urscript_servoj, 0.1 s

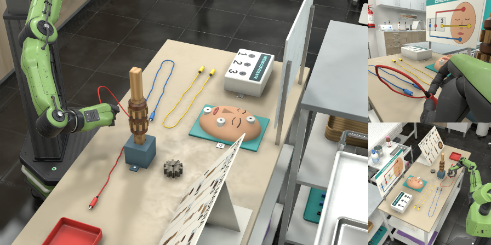R joints -39 81 32 95 97, 253 -607 84, 15 63 -76, 94 16 31, 2, tips 18 35 106, 19 58 107, 6 46 63, -10 44 56. Torso joints 619. Base. Camera 495 -1913 1155, -1 77 -64, 100 1 0
servoj([-0.6754, 1.4110, 0.5598, 1.6659, 1.6888])
rq_move(250)
set_thumb([0.018, 0.035, 0.106])
set_index([0.019, 0.058, 0.107])
set_middle([0.006, 0.046, 0.063])
set_ring([-0.010, 0.044, 0.056])
set_torso([0.619])
set_base([0.000, 0.000, 0.0000])

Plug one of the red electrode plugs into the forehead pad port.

servoj([-0.6240, 1.3725, 0.7318, 1.6176, 1.7490])
rq_move(255)
set_thumb([0.019, 0.043, 0.102])
set_index([0.020, 0.049, 0.102])
set_middle([0.006, 0.045, 0.063])
set_torso([0.622])
set_base([0.000, 0.000, -0.0002])
